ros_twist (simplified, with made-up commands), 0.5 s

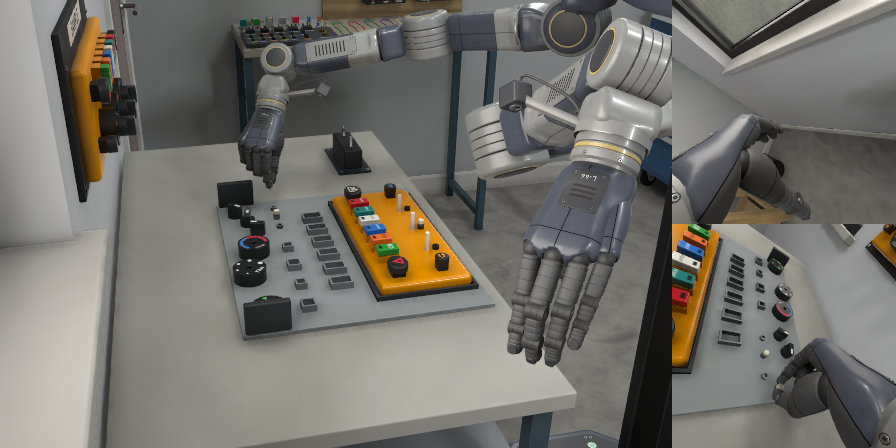R 621 -374 61, 0 0 -100, 49 87 0, 0, tips 14 35 124, 16 55 125, 7 44 70, -9 40 62, -21 40 56. L 474 505 282, 0 0 -100, -73 -68 0, 96, tips 15 12 123, 21 -106 124, 4 -106 125, -13 -107 122, -28 -104 102. Base. Camera 785 1051 673, -18 -88 -45, -98 21 -1

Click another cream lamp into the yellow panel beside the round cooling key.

right_twist: {linear: {x: -0.150, y: 0.081, z: 0.065}, angular: {x: 0.00, y: 0.00, z: 0.00}}
right_gripper: {position: 0.000}
right_thumb: {thumb_x: 0.000, thumb_y: -0.006, thumb_z: 0.002}
right_index: {index_x: -0.001, index_y: 0.004, index_z: 0.003}
right_middle: {middle_x: 0.000, middle_y: 0.000, middle_z: -0.006}
right_ring: {ring_x: -0.001, ring_y: 0.001, ring_z: -0.002}
right_little: {little_x: -0.001, little_y: -0.001, little_z: -0.003}
left_twist: {linear: {x: -0.001, y: 0.000, z: 0.000}, angular: {x: 0.00, y: 0.00, z: 0.00}}
left_gripper: {position: 0.096}
left_thumb: {thumb_x: 0.000, thumb_y: 0.000, thumb_z: 0.000}
left_index: {index_x: 0.000, index_y: 0.000, index_z: 0.000}
left_middle: {middle_x: 0.000, middle_y: 0.000, middle_z: 0.000}
left_ring: {ring_x: 0.000, ring_y: 0.000, ring_z: 0.000}
left_little: {little_x: 0.000, little_y: 0.000, little_z: 0.000}
cmd_vel: {linear: {x: 0.000, y: 0.000}, angular: {z: 0.000}}
